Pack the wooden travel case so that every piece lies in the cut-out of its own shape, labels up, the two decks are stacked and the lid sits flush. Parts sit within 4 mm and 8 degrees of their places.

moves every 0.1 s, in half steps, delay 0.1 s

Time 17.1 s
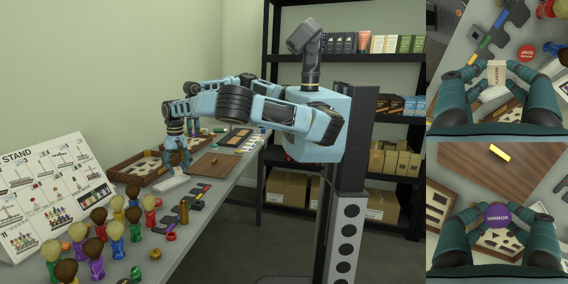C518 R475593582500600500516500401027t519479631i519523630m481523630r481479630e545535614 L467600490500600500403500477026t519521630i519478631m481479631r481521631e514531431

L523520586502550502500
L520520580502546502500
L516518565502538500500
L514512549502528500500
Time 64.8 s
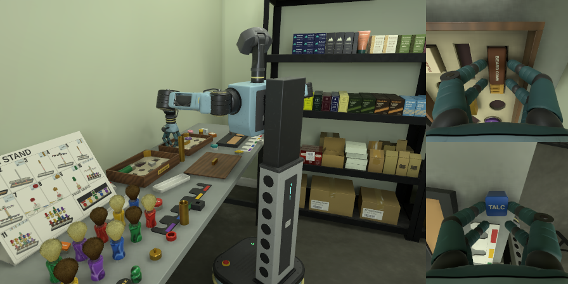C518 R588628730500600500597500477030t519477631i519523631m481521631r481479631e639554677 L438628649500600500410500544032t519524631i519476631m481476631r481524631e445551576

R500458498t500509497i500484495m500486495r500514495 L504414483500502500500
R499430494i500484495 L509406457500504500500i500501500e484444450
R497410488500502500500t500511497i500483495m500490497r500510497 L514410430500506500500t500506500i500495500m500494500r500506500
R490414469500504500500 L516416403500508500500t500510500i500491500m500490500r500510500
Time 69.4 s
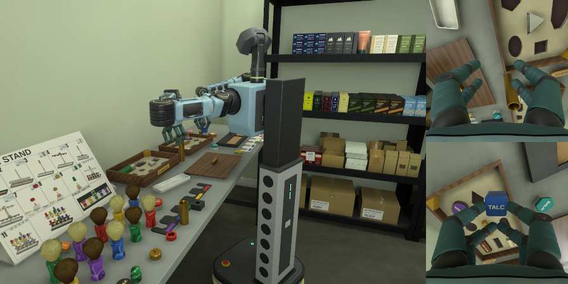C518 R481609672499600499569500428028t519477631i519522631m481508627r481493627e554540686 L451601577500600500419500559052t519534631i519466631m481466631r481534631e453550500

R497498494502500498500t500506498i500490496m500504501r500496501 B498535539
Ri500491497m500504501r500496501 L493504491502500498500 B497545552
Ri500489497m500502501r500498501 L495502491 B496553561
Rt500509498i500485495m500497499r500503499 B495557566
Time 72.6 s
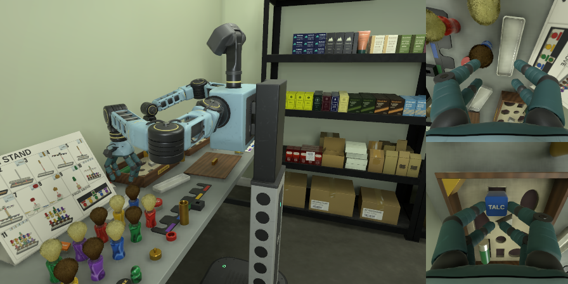C518 R421620589501600500593500462029t519477631i519522631m481512629r481488629e482545630 L417601471501600501403501522052t519534631i519466631m481466631r481534631e472553418

R502530500t500507498i500489497m500499500r500501500 L412502376
R502522502t500508498i500488496m500497499r500503499 L410504376
R502514502t500504499i500494498m500499499r500502499 L413510378
R504510501t500499500i500500499m500501500r500499500 L415518379
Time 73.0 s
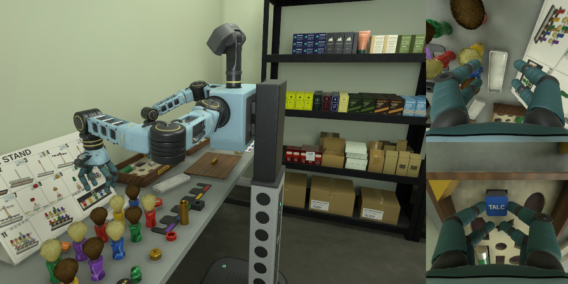C518 R421624589500600500593500462028t519478631i519522631m481512629r481489628e482547630 L404601454502600501403501522052t519534631i519466631m481466631r481534631e472553418

R504506501t500497500i500502500m500504501r500496501 L422536391
Rt500495500i500504500m500506501r500494501 L432558406499500504500
Rt500493500i500507500m500512501r500488501 L447570426
Rt500496500i500505501m500512502r500488502 L463568446
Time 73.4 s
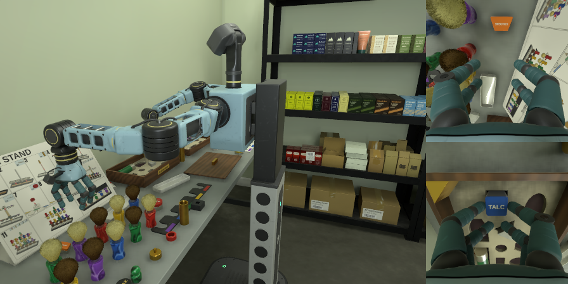C518 R421626589500600500593500462035t519474631i519525631m481515629r481485629e482547630 L392607438502600501403501522052t519534631i519466631m481466631r481534631e467551420

R502492500t500499500i500502501m500510502r500489502 L478550466
R502478500i500501500m500506501 L490530483
R502462502i500499500m500504501r500496501
R502446502 L500502498
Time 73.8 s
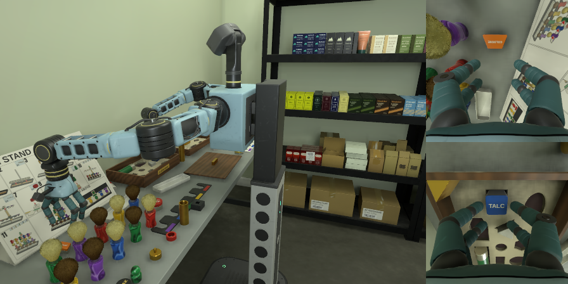C518 R421623589500600500593500462041t519471631i519528631m481526631r481474631e482546630 L388616432501600501403501522052t519534631i519466631m481466631r481534631e464551421

R502444502
R502454500m500501500r500499500
R502474500
R504496500
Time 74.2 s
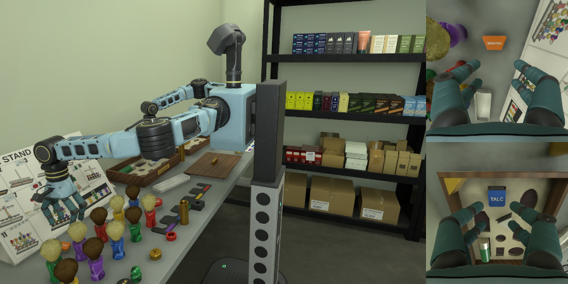C518 R421616589500600500593500462040t519472631i519528631m481528631r481473631e483543631 L388616432500600501403500522052t519534631i519466631m481466631r481534631e464551421

R504508501
R504510501
hold
hold
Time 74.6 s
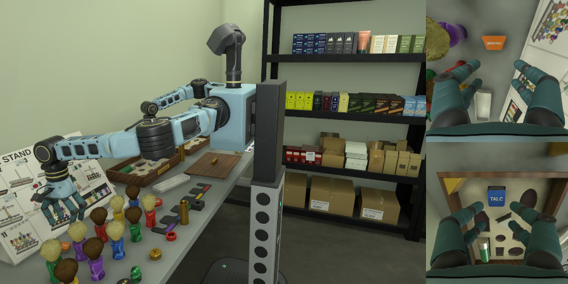C518 R421617589500600500593500462040t519472631i519528631m481528631r481472631e483543631 L388616432500600501403500522052t519534631i519466631m481466631r481534631e464551421

hold
hold
R512490486500506500500t500506500i500495500m500495500r500505500 L504510503498500498500
R525482471500514500500 L505522505498502496500
R545476442500526500500t500501500i500498500m500498500r500501500 L505536505497502494500
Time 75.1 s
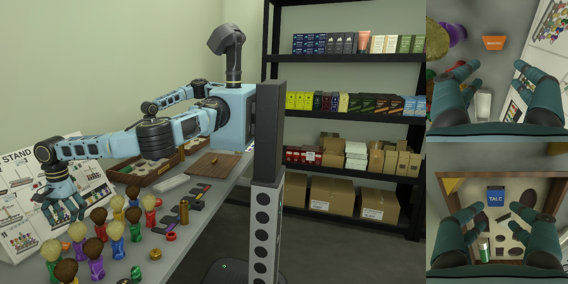C518 R422616587500600500592500460033t519476631i519525631m481525631r481475631e483543631 L388617432501600500403501523052t519534631i519466631m481466631r481534631e463551422

R562474418500536500500t500504498i500492498m500493498r500507498 L504544503
R574478398500544500500t500501500i500498500m500498500r500502500 L504546501500500496500
R583482387500550500500i500499500 L506544497
R587488385500552500500 L505540489
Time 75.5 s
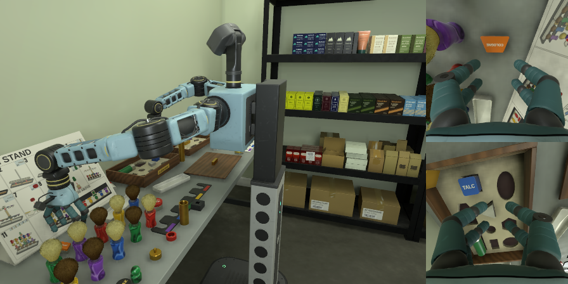C518 R432613573500600501581501442028t519477631i519521631m481522631r481478631e482539629 L389624432504600499403504523052t519534631i519466631m481466631r481534631e461551423

R588494382498552500500 L503534477
R589502384498552500500 L501528472
R587510385498552500500 L499524472
R583522389498550498500 L497518476
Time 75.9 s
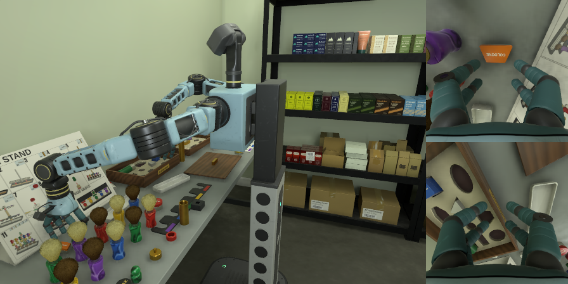C518 R445613555499600501562501421029t519477631i519522631m481522631r481478631e478537621 L389629428504600500403504523052t519534631i519466631m481466631r481534631e460552424

R576532398498546498500 L498514482
R562534418498538498500 L499508490
R549530440498528500500e481508444 L501504494
R532520464500518500500
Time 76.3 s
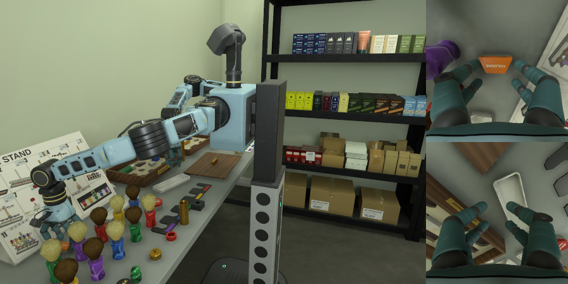C518 R455617542500600501545500411029t519477631i519522631m481522631r481478631e475538613 L388631426504600500403504523052t519534631i519466631m481466631r481534631e459552424

hold
hold
Lt500495500i500505500m500505500r500495500
hold
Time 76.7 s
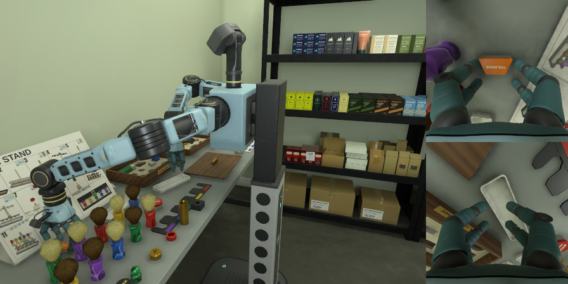C518 R458619539500600501539501408029t519477631i519522631m481522631r481478631e473538609 L388632426504600500403504523052t519534631i519466631m481466631r481534631e459552424

Li500505500m500505500
Lt500495500i500505500m500505500r500495500
Lt500495500i500505500m500505500r500495500
Lt500497499i500506498m500506498r500495499
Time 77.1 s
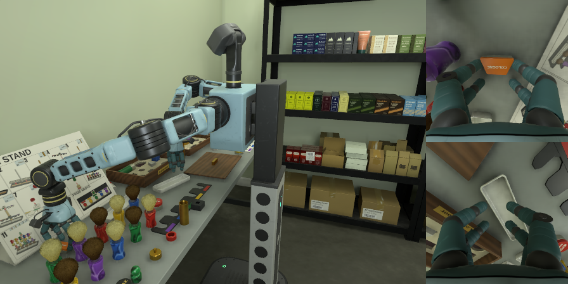C518 R458619538500600501539500408029t519477631i519522631m481522631r481478631e473538609 L388632426504600499403504523042t519529631i519470632m481472631r481528631e459552424

Lt500493498i500513496m500511497r500490497
Lt500490498i500519495m500515496r500486496
Lt500489498i500517496
Lt500487497i500518495m500510497r500490497
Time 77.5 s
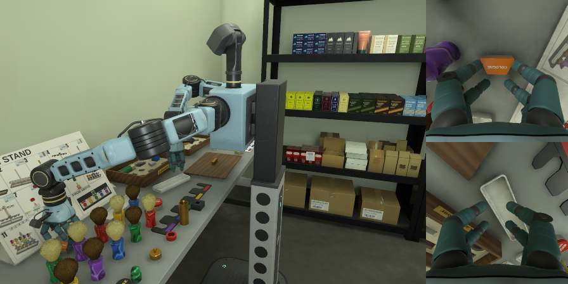C518 R457619539500600501540500408029t519477631i519522631m481522631r481478631e473538609 L388632426504600500403504523040t519528631i519473631m481485628r481516628e459552424

hold
Lt500488498i500517496m500502500r500498500
Lt500490498i500515497m500498501r500502501
Lt500492498i500513497m500495502r500505502
Lt500494499i500511498m500493502r500507502
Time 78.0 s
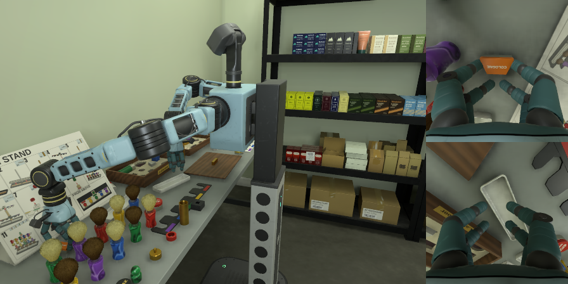C518 R457619539500600501540500408029t519477631i519522631m481522631r481478631e473538609 L388632426504600500403504523040t519527631i519472631m481489627r481512627e459552424

L505494505t500495499i500509498m500492502r500508502
L505488511i500508499r500506502
L507480521t500493499i500512498m500499501r500501501
L507474527t500490497i500517496m500506498r500494498
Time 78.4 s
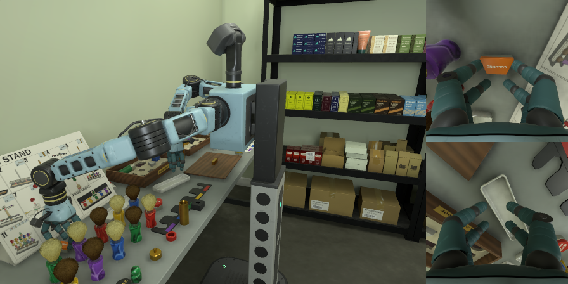C518 R457619539500600501540500408029t519477631i519522631m481522631r481478631e473538609 L388631427504600499403504523040t519528631i519471631m481481629r481520629e459552424

L508468531t500488497i500520495m500509497r500490497
L506462532t500487497m500509497r500491497
L503454524t500489498i500518495m500503499r500496499
L500448516500500502500t500491499i500515497m500498501r500502501
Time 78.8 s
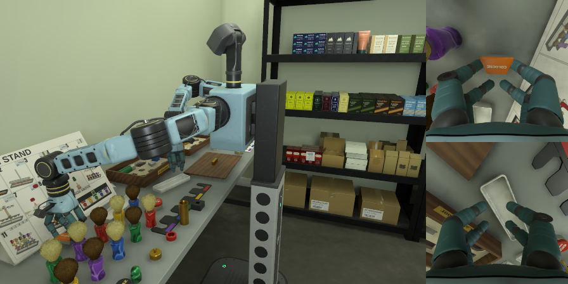C518 R457619539500600501540500408029t519477631i519522631m481522631r481478631e473538609 L389626431504600499403504523039t519527631i519472631m481489627r481512627e460551423

L501442508500500504500t500493499i500512497m500493502r500507502
L502440504501500508500t500494499i500509498m500492503r500508503
L502452502t500495499i500508498m500492502r500508502
Lt500496500i500507499m500494502r500506502
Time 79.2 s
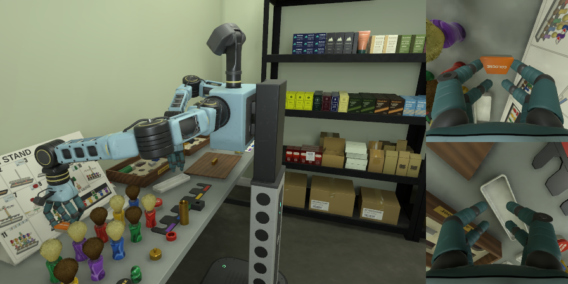C518 R457619539500600501540500408029t519477631i519522631m481522631r481478631e473538609 L388617432501600500403501523040t519528631i519471631m481483629r481518629e464551422

Lt500496499
Lt500493499i500512498m500502500r500498500
Lt500491498i500514497m500505498r500495498
Lm500506498
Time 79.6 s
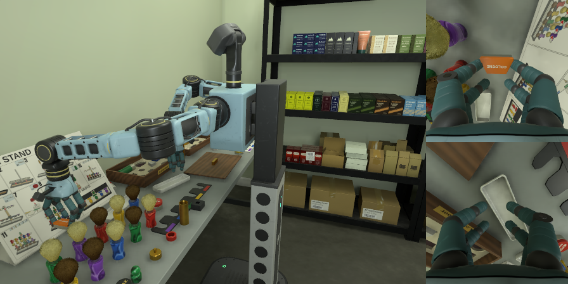C518 R457619539500600501540500408029t519477631i519522631m481522631r481478631e473538609 L388615432500600500403500523040t519528631i519472631m481480630r481520630e464551421

L504496503t500493498i500512497m500502499r500498499
R502498502 L511484511500496500500t500494499i500510498m500498501r500502501
L521468524500492500500t500495499i500508498m500496501r500504501
R502498500498500500500 L534446544502482500500m500496501r500504501
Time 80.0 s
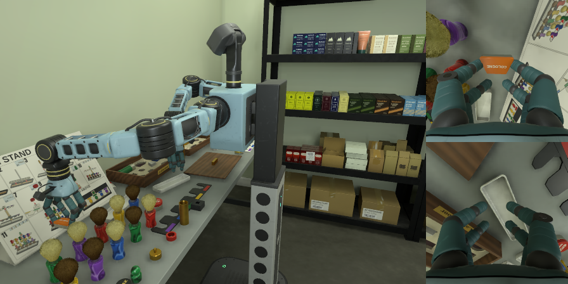C518 R457619539500600501540500408029t519477631i519522631m481522631r481478631e473538609 L389615433500600500403500522040t519528631i519472631m481483629r481518629e464551421

R502498500 L546430565502474500500i500508499
L557428586500466500500t500493499i500511498m500501500r500499500
L563436601500460498500t500491498i500516497m500506499r500494499
L566456611500456498500t500490498i500517496m500508498r500492498
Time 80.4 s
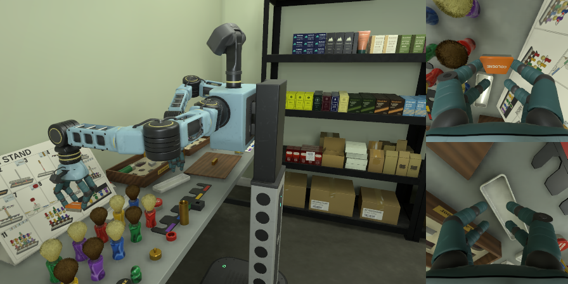C518 R457619538500600500540500408029t519477631i519522631m481522631r481478631e473538609 L395605443499600500400499509040t519527631i519471631m481481630r481520630e468551419

L563476619500452498500i500516496m500505498r500495498
L559490624502450498500t500492498i500512497m500499500r500501500
L554496626502448498500t500494499i500510498m500495501r500505501
L548498627502448498500t500495499i500508498m500493502r500506502
